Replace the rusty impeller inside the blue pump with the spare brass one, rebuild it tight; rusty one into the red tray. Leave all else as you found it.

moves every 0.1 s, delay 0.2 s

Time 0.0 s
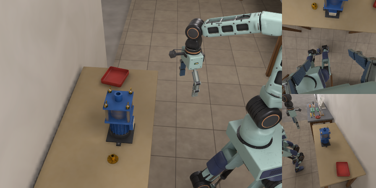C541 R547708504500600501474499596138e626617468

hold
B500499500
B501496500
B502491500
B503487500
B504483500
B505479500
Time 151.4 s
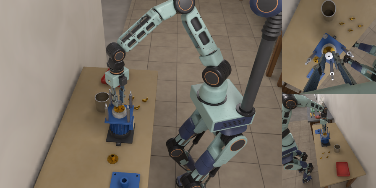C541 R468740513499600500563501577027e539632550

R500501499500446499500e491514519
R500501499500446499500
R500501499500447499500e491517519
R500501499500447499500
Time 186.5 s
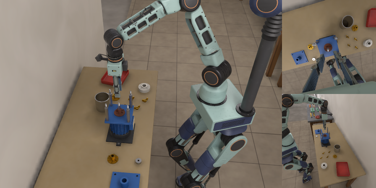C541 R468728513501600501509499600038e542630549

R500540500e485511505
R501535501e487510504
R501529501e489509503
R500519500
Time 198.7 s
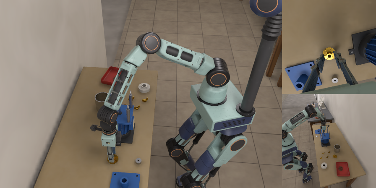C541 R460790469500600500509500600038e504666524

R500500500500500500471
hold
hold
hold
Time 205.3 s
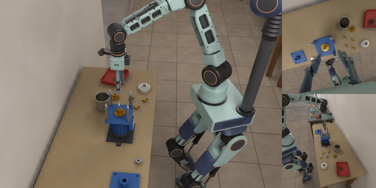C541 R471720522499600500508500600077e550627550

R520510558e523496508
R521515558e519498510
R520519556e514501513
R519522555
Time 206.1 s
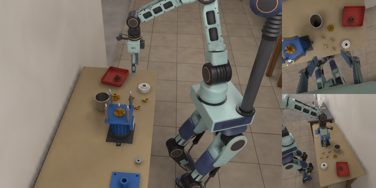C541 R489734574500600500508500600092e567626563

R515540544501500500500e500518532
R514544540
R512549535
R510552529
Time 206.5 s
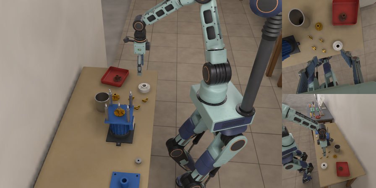C541 R495749591500600499509501600092e568632573

R507551521
R505548514e488525523
R502541508
R501532504
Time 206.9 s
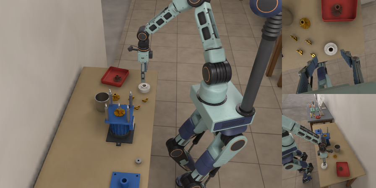C541 R499774603500600499509501600092e563645589

R500521501
R500513500
R500505500
hold
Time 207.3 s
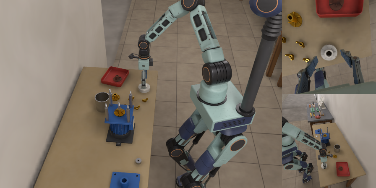C541 R499785604500600500509500600093e559650592

R500500500
hold
R500501500
R500505499
R500510499
R500514500
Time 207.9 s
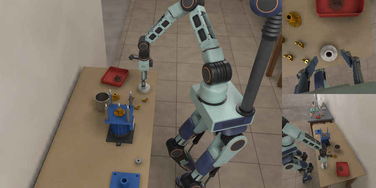C541 R499785604500600500509500600092e558651592

R500515500
R500513500
R500509500
hold
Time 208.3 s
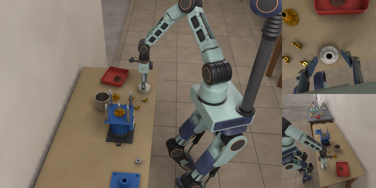C541 R499791604500600500509500600092e556654594

R500501500
R500500500500500500466
hold
hold
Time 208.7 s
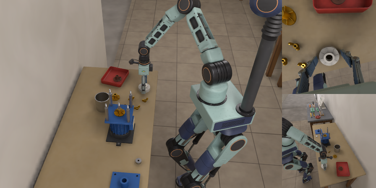C541 R499793604500600500509500600092e555655594

hold
hold
hold
hold
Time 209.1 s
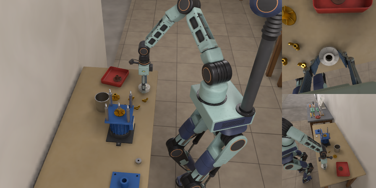C541 R499793604500600500509500600073e555655594

hold
R500494500
R500485499
R498471495e513485493
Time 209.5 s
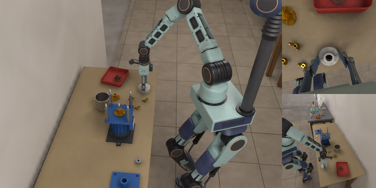C541 R499793604500600500509500600073e555655594

R496460490
R494451483
R491447475
R489447467
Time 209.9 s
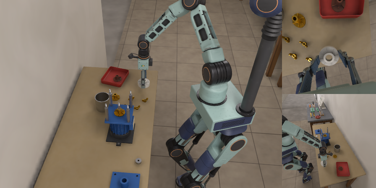C541 R498779601500600501509499600073e559649590

R487449463e508475471
R486453461e507479473
R485454459
R484456456
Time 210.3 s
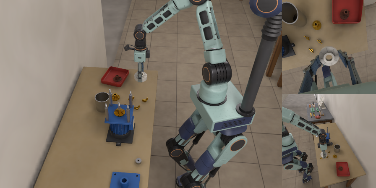C541 R492754585500600501509499600073e564633574

R484458454
R484461453
R482463452e497491478
R482465451e495494482
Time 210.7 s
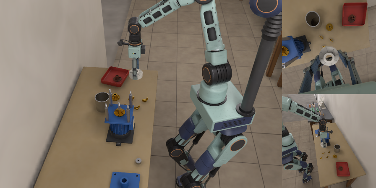C541 R487737567500600501509499600073e565627563

R482468450e492496484
R481471447e488499486
R480475446e484502489
R480481444e479504492
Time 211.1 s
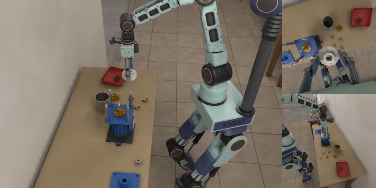C541 R478720542500600500509500600073e561624552

R481490446e474507494
R483505454500500501500e473509495
R487520465
R492534478
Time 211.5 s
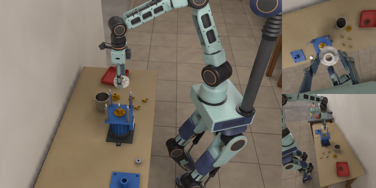C541 R471715521501600500509500600073e553625550

R497544491
R499548497
R500547500e482513508
R500541501
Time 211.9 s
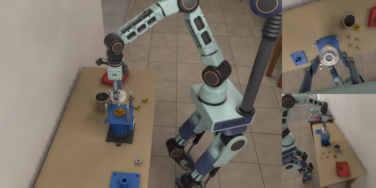C541 R468731513500600500509500600073e543630549

R501534501
R501522500
R500513500
R500506500
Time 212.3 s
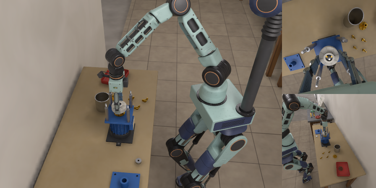C541 R468748513500600500509500600073e535635552

hold
hold
hold
hold
hold
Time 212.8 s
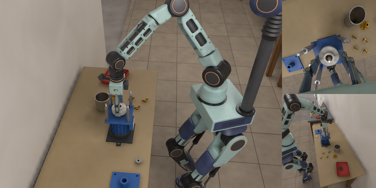C541 R468751513500600500509500600073e534636552

hold
R500503501
R500507502
R500511501
R500511500
R500509500
R500507500
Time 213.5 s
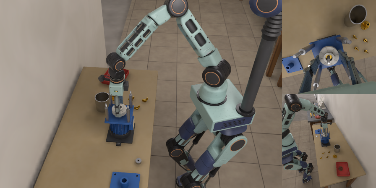C541 R468753513500600500509500600073e533637552

R500504500
hold
hold
R500503500500500500519
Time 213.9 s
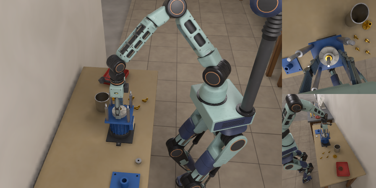C541 R468756513500600500509500600073e532638552

hold
hold
hold
hold
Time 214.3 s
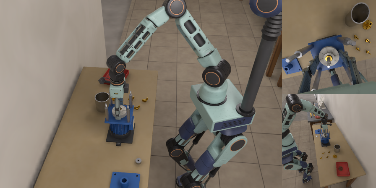C541 R468757513500600499509501600090e531639552

hold
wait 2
R500494500
R500485500
R500472500e511492501
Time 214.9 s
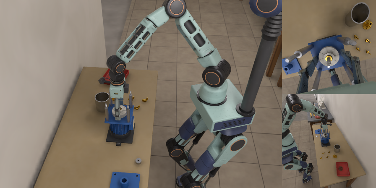C541 R468756513500600500509500600092e532638552

R500462500
R500455500
R500454500
R499458502
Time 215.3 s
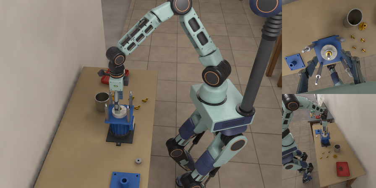C541 R468743513499600500509500600092e537635552

R498464506500500499460e511494499
R496469521500500499460e510497506
R493475537500500499460e509499510
R491484551500500499460e507502515
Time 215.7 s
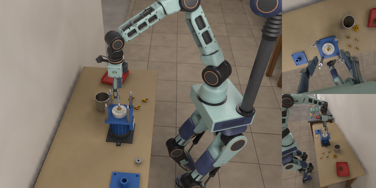C541 R467725515500600500508500600084e544629550

R489493558e503506520
R489504561e499509523
R489512561e496512524
R489521557e494515524
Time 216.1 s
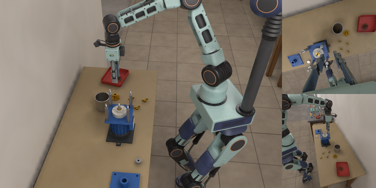C541 R463719538500600499509501600039e547630556

R490529553e491518524
R491537549e490521525
R492543545
R493549538
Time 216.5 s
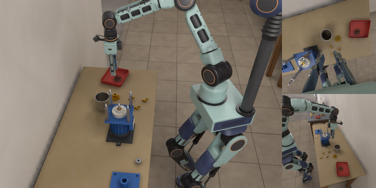C541 R458732565501600499509501600039e543640570

R494553530
R495558523e486528519
R496558517e486528517
R498557511e486527513
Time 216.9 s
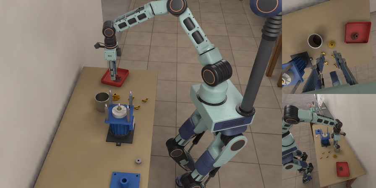C541 R456752579501600499509501600039e538648577

R499553506e487525509
R499544503e489521506
R499532501e491516504
R500521500
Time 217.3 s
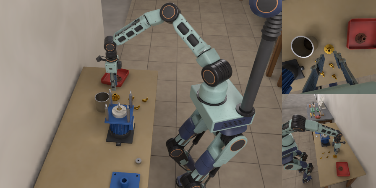C541 R455778583501600500509500600039e531663584

R500513500
R500506499
R500502500
hold
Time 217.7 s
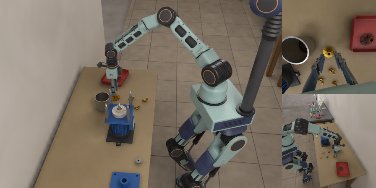C541 R455785583500600500509500600039e529666585

hold
R500503500
R499506500
R499509500
R500511500
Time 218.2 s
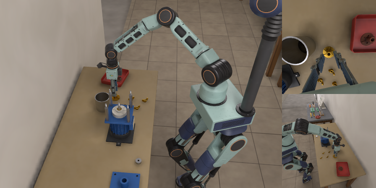C541 R455786583500600500509500600039e529667585

R500510500
R500507500
hold
hold
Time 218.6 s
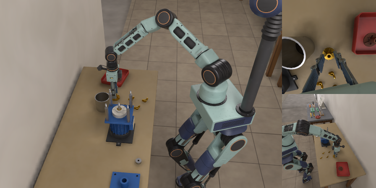C541 R455790583500600500509500600039e527669585

R500500500500500500470
R500500500
hold
hold
